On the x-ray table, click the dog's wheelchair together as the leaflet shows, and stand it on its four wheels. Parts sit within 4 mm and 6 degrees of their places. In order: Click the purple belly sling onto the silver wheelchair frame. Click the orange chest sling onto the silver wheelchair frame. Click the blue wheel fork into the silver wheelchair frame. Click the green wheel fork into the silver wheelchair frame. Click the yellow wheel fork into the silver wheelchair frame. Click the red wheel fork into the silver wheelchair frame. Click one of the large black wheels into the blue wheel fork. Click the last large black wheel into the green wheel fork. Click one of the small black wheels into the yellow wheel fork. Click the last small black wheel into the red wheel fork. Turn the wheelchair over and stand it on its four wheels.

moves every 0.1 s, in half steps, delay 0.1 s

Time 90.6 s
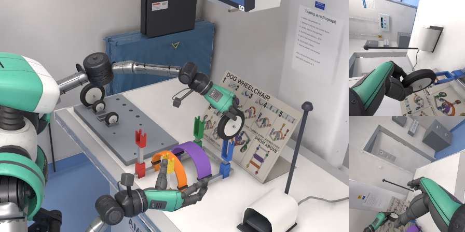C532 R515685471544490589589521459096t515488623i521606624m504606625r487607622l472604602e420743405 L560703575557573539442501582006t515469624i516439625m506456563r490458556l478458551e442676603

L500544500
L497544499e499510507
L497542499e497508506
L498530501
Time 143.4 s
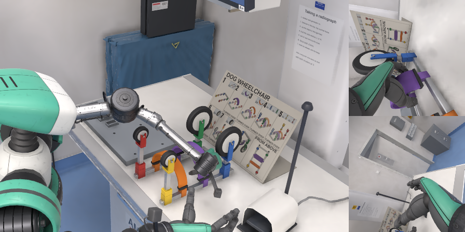C532 R531685444545490589588521458096t515488623i521606624m504606625r487607622l472604602e435743379 L538753565459570559418500443074t515498624i523409625m507409625r490460566l479461560e468688562

Lt500487500i500512500m500512500
Lt500488500i500512500m500512500
Lt500489500i500512500m500512500
Lt500499500i501500500m500501500
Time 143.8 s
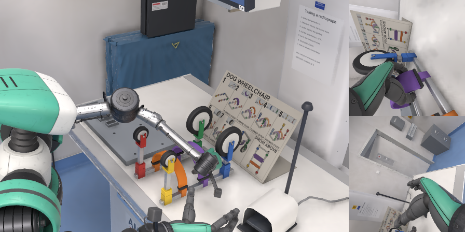C532 R531685444545490589588521458096t515488623i521606624m504606625r487607622l472604602e435743379 L538753566459570559418500443046t515484624i524421626m506424625r490460566l479461560e468688562

Lt500494499i500504499m500501499r500500499l500500499
Lt501479496i499511498m499507497r500500497l500500497
Lt503467491i498518497m499515495
Lr500500497l500500497
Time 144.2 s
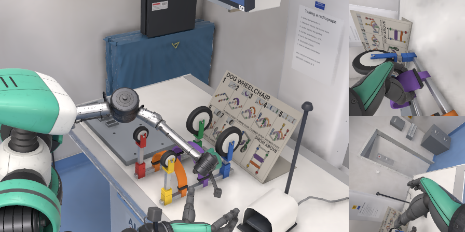C532 R531685444545490589588521458096t515488623i521606624m504606625r487607622l472604602e435743379 L538753566459570559418500443037t516478623i524422625m506431623r490460564l479461557e468688562

L502496499t503469490i498524495m500511497r500500497
L499486503495500496500i498525495r500500497l501499498
L497474506488500491500r500500497l501499498
L492456511481498486500t501470490i498523495r500500497l500499498
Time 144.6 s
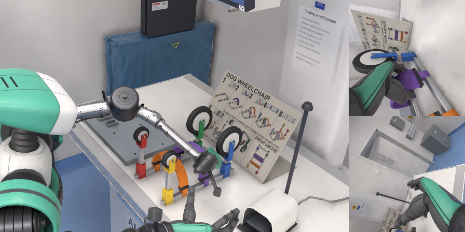C532 R532685444545490589588521458096t515488623i521606624m504606625r487607622l472604602e435743379 L538753566461572557418501443034t517477623i524423625m506433622r491460561l479460555e468688563

L487446514474498482500
L485442515470500480500t501469490r499499498l500500498
L487440514468500479500
L490442515468500479500
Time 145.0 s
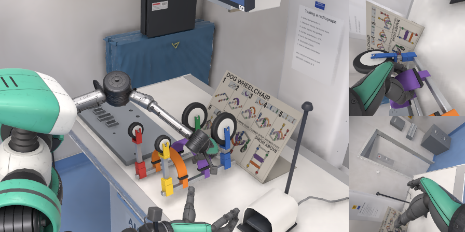C532 R531685444545490589588521458096t515488623i521606624m504606625r487607622l472604602e435743379 L536743569471586543418501443034t516477623i524423625m506433622r490460558l479460552e461681577

L490446515468500479500r500499499l500499499e449476560
L490452515469500481500
L489456513469500481500
L489460513468500479500i498522496r500499499
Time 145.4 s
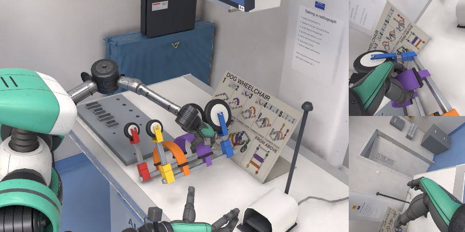C532 R531685444545490589588521458096t515488623i521606624m504606625r487607622l472604602e435743379 L534733571488597519418501443034t516477623i524424624m506432623r490459557l478459551e447676593

L491464512468500479500
L492466511468500479500
L495470507469500481500
L496474505469500481500
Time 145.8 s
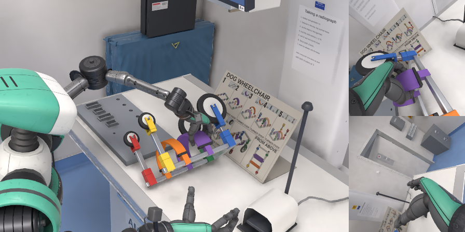C532 R531685444545490589588521458096t515488623i521606624m504606625r487607622l472604602e435743379 L533727572504600496418501442035t514477623i524424625m506431623r490458556l478459551e436679602

L497476502469500481500
L498474501468500479500t505470490i498520496m499512496r500499499
L498476501470500480500t505471491i498517497
L498480501469500478500
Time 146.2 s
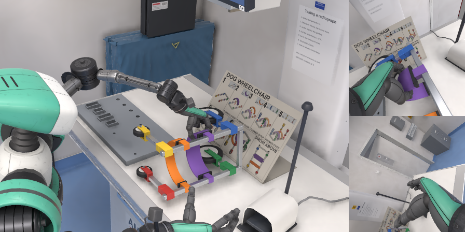C532 R532685444545490589588521458096t515488623i521606624m504606625r487607622l472604602e435743379 L534723572519594473418500443032t514477623i523427624m506432623r490457556l478459551e427684608

L497480499469500478500
L497480499469500478500e463512516
L499476498469500478500
L499476498469500478500
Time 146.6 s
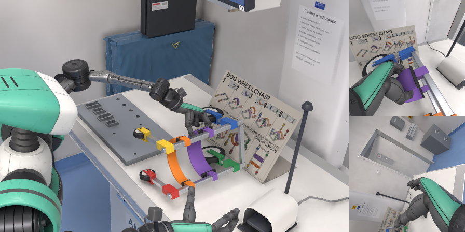C532 R532685444545490589588521458096t515488623i521606624m504606625r487607622l472604602e435743379 L534720571533582453418500443032t513477623i523426625m505432623r490457556l478459551e419687611

L501476497469500478500
L501476497468500479500t507472491m500510497
L500478496468500479500
L502478495468500476500
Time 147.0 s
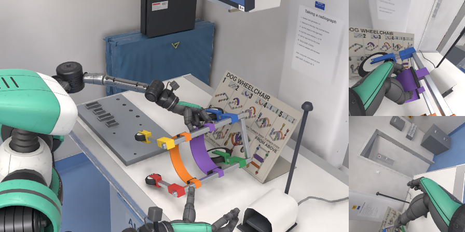C532 R532685444545490589588521458096t515488623i521606624m504606625r487607622l472604602e435743379 L536716569544563436418500443031t513476623i523426625m505433622r490457556l478459551e413691613

L502478495468500476500
L503480496468500479500t507473492m500507498
L502484495468500479500
L501486497469500478500t508475493i499516497m500504499
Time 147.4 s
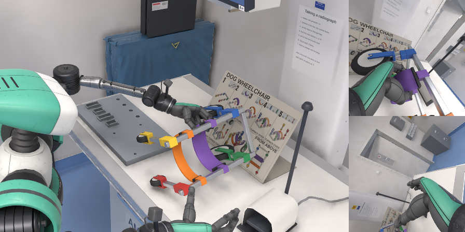C532 R532685444545490589588521458096t515488623i521606624m504606625r487607622l472604602e435743379 L537712568552539424418500443030t512476622i523426625m506436622r490457556l478459551e410694613

L500486496469500478500t509476494i499515497m500503500
L500488496473500481500t509478495m500502500
L497494495481500486500
L497494495482500487500t508479495
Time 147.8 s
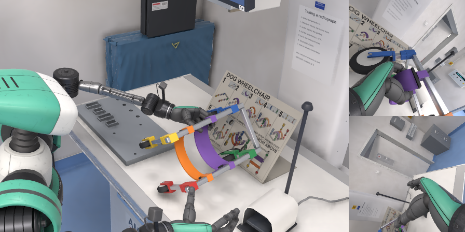C532 R532685444545490589588521458096t515488623i521606624m504606625r487607622l472604602e435743379 L537711567556518419418500443031t513476623i523425625m506435622r490457555l478459551e409699613

L498492497482500487500
L497490499482500487500
L497488504481500486500
L497492504480500484500t508476494i499517497m500504499
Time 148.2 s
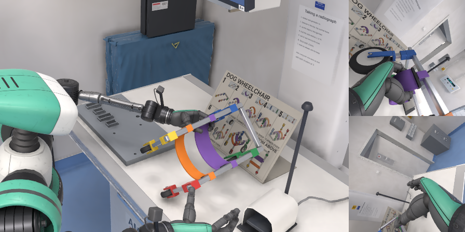C532 R532685444545490589588521458096t515488623i521606624m504606625r487607622l472604602e435743379 L537711566556503417417500444031t513476623i522426624m506435622r490457555l478459551e408710612

L498494505476498481500
L497496506473498481500
L497496506474498482500e498580467
L496494505480500484500
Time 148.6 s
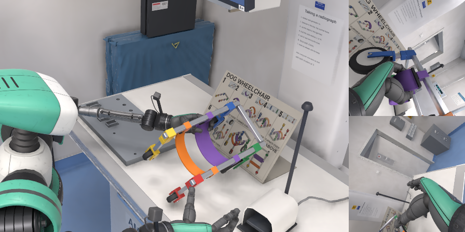C532 R532685444545490589588521458096t515488623i521606624m504606625r487607622l472604602e435743379 L537711567556483419418500443030t513476623i522426625m506436622r490457555l478459551e408726607

L497494502487500489500
Lt509477494m500503499
L499492498496500497500
hold
